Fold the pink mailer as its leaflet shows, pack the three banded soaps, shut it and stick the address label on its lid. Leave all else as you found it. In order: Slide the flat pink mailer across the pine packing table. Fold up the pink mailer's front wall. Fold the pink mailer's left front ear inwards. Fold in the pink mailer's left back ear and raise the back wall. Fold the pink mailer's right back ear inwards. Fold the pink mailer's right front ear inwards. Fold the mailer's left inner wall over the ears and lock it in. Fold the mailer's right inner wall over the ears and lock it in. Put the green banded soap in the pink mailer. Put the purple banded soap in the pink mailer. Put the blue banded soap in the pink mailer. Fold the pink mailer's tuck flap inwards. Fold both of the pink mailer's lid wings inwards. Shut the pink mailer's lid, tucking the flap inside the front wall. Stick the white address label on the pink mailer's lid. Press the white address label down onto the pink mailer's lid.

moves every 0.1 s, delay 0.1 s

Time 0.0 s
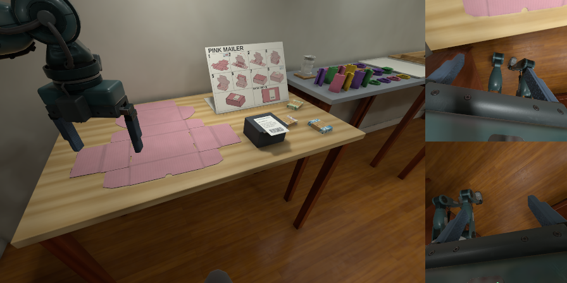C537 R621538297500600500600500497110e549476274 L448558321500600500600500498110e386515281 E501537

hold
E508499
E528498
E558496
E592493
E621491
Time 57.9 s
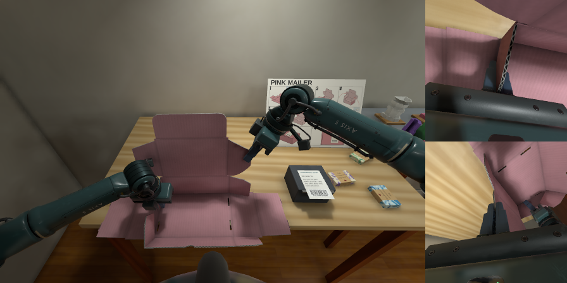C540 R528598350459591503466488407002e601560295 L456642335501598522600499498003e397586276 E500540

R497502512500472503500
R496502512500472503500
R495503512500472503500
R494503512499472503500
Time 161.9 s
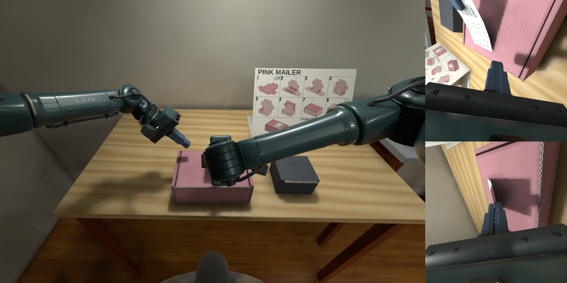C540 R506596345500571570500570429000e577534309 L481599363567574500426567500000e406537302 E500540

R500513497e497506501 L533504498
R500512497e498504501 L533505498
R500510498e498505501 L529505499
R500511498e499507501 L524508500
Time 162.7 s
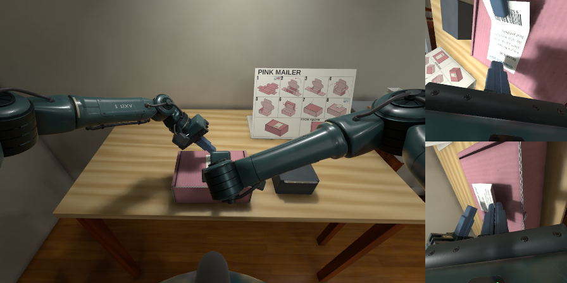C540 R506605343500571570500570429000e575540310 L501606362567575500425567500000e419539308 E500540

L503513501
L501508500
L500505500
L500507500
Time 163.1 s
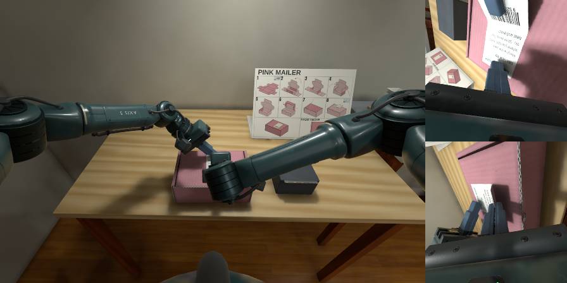C540 R507606344500571570500570429000e575540310 L502610362568574500426568500000e421542308 E500540

hold
R500499500500500500512
hold
hold
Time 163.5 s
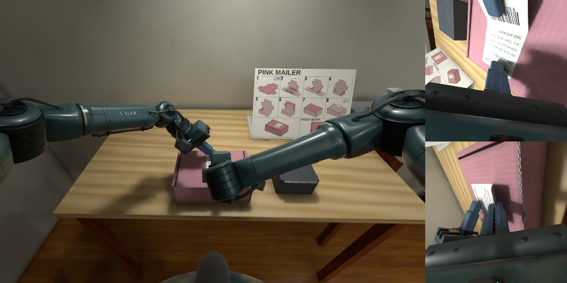C540 R507606344500571571500571429007e575540310 L502610362568573500427568500000e421543308 E500540

hold
R500498498
R500494494
R501489491500500500488
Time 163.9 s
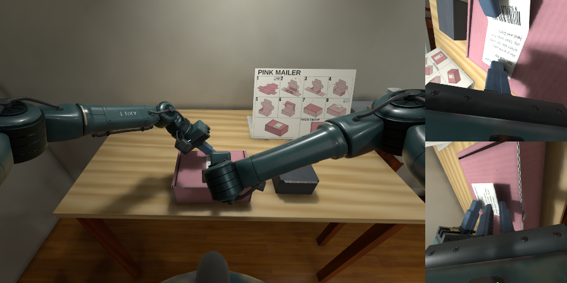C540 R506605343500571571500571429012e575540310 L502610362568573500427568500000e421543308 E500540

R503488498
R505491511
R507497526
R508503534
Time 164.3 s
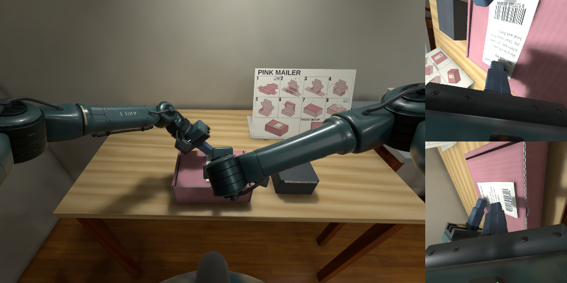C540 R508600346500571571500571429000e578537309 L502610362568573500427568500000e421543308 E500540

R507509532
R504512526
R502514521
R501515518
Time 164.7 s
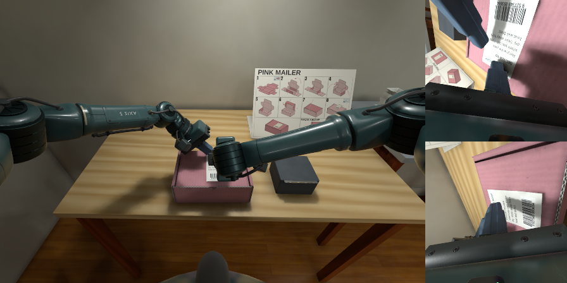C540 R510604356500571571500571429000e579538309 L502610362568573500427568500000e421543308 E500540

R501514512
R500511507
R500507502
R500504501
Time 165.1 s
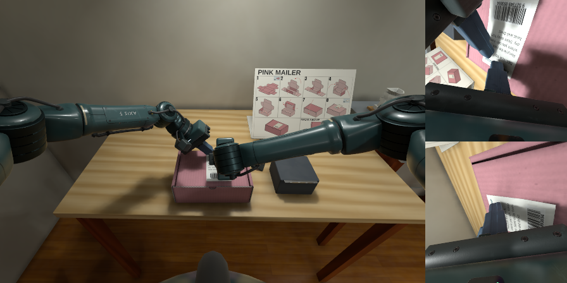C540 R511608361500570571500571430000e578542309 L502610363568573500427568500000e421543308 E500540

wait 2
R500504499 L500507500
R500503498
R500503495 L500508500
R499504491
R499504487
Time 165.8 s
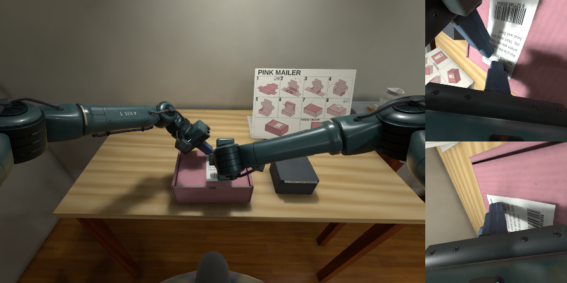C540 R511608360500570572500572430000e578542309 L502610363568573500427568500000e421543308 E500540

R498504484
R497504481
R496504479e496499501
R496504476
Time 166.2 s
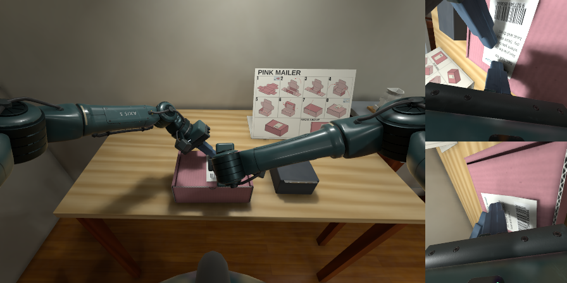C540 R510608355501570572500572430000e578542309 L502610362568573500427568500000e421543308 E500540

R495504474
R495504471
R494504471
R496504480
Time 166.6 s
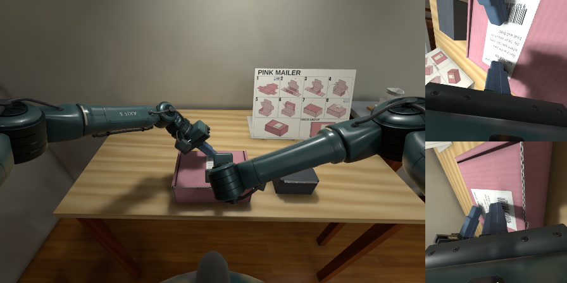C540 R508609345501570572500572430000e576543310 L502610362568573500427568500000e421543308 E500540

hold
hold
hold
R501489495 L498494500
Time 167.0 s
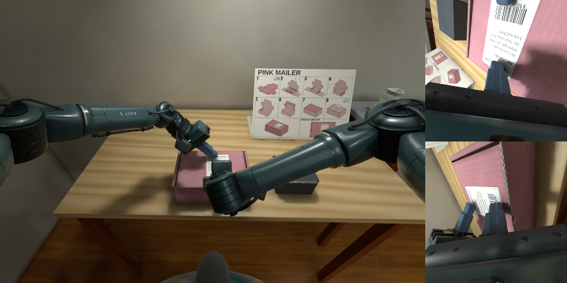C540 R507609341501570572500572430000e575544310 L502610362568573500427568500000e421543308 E500540

R504475492498499500540 L494480499500500502540
R516465487496500500540 L481469496501500503540
R529465479493500500540 L467468492501501504540
R539469475491500500540e543473481 L456475489501502504540
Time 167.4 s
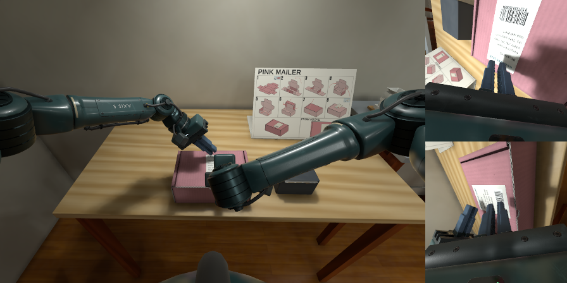C540 R510601337500572569500569428011e580538308 L499603361566575500425566500012e417537307 E500540

R543474474490501499540 L451482487501502505540
R544476473489501499540 L449485486501502505540
R543476473489500499540 L449485486501502506540
R538479476491500500540 L449486486501502506540e471485477
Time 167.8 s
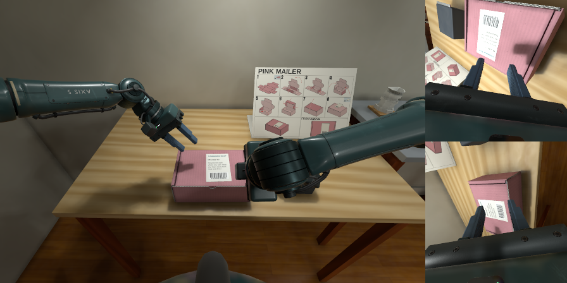C540 R526588326500581559500559419047e599528299 L479593356561579500421561503048e402528299 E500540

R530483481493501500540 L450486487501502505540e473486476
R518491489495501499540 L449486487501502505540
R507497496498500499536 L450487487501502506535
L457488489501502505500
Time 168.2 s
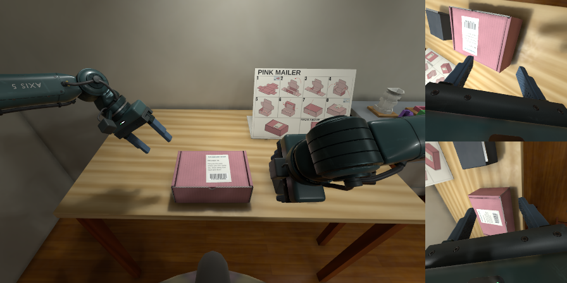C540 R538582318500586550500550414083e612525287 L458588350555583500417555506084e390524288 E500540

L467490492500502504500
L481495495500501502500
hold
L499500500
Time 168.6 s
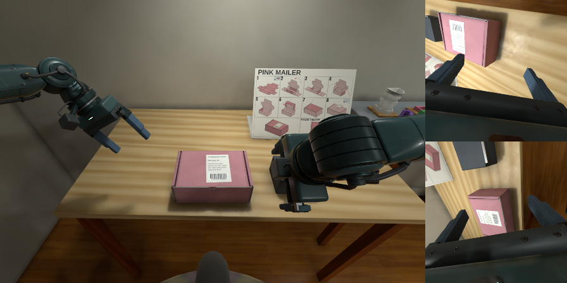C540 R539581318500586550500550414110e612525287 L444584346550586500414550508110e384523280 E500540

hold
hold
hold
hold
